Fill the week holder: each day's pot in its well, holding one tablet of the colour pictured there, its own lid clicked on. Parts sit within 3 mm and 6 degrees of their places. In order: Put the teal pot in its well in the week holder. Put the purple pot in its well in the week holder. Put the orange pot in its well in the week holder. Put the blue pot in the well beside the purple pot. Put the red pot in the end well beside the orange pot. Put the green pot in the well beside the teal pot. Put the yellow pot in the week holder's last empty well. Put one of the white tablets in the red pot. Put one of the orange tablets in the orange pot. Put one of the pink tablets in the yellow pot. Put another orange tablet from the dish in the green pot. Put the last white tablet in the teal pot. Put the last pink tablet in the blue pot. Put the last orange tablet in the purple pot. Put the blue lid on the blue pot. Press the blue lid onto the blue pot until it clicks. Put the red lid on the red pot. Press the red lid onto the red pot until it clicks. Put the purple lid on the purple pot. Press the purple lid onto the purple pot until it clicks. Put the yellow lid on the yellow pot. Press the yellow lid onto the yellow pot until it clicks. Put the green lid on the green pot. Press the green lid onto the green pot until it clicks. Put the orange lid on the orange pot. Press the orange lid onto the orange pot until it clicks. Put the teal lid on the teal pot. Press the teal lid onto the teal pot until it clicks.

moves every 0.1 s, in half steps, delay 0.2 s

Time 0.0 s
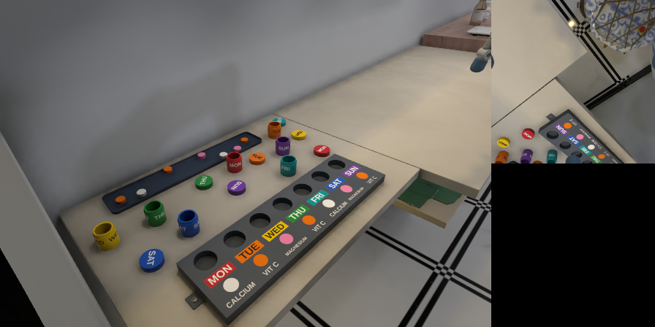C534 R610542371500600500456500410142t500418647i571541647m429541647e635449299

hold
R491504494500506500500t500506500i495497500m505497500
R477512482500516500500t500512500i490494500m510494500
R456522464500522500500t500511500i490494500m510494500
R437534448500524500500t500509499i491495499m509495499
R424540439500524500500t500506500i491495500m509495500
R420542437498524501500t500505500i490495500m510495500
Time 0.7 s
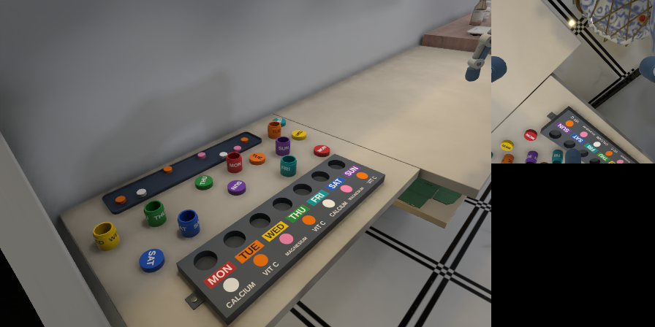C534 R602547363501600500443501418121t500431647i559534647m441534647e636449298

R419540435499524503500t500506500i490494500m510494500
R421542434499524503500t500507500i490494500m510494500
R421542434498524501500t500508500i490494500m510494500
R421540438498524501500t500508500i490494500m510494500
R431534446499524503500t500508500i490494500m510494500
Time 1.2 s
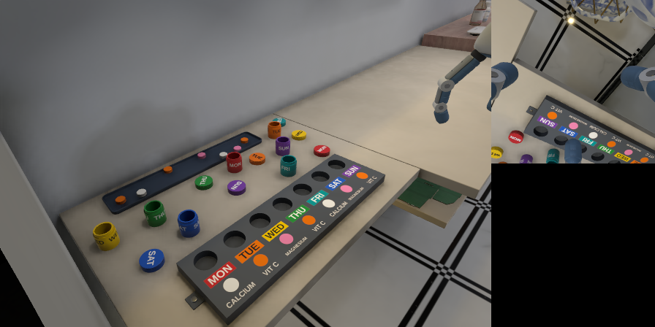C534 R581558346501600500426501432092t500441647i544526647m456526647e629449300

R450526458499524503500t500508500i490494500m510494500
R471514476499518503500t500508500i490494500m510494500
R487506491t500511500i495497500m505497500
Rt500512500i495497500m505497500
Rt500512500
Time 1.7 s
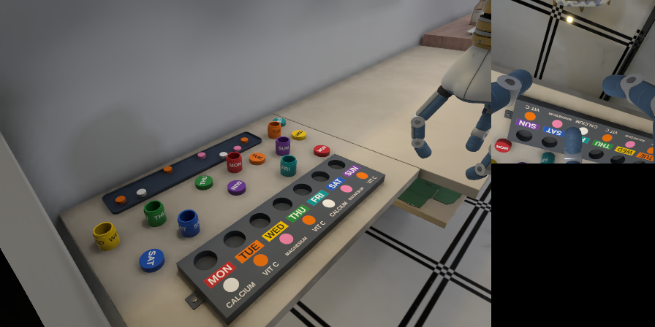C534 R570564337500600501416501446064t500453647i531518647m469518647e622449302

Rt500503499i493496498m507496498
Rt500501500i499500500m501500500
Rt500502499i499499499m501499499 B503503497
Rt500511498i490494497m510494497 B510510488
Rt500502500i502501500m498501500 B519519476
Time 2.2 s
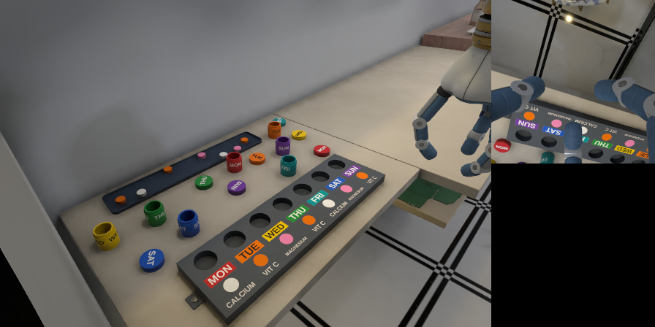C534 R570564337500600500416500446049t500464646i526515646m474515646e622449302

Rt500502500i499499500m501499500 B529528465
Rt500497501i506504502m494504502 B537535456
R497500499t500499501 B542540449
B545543446
Ri502501500m498501500 B546543445
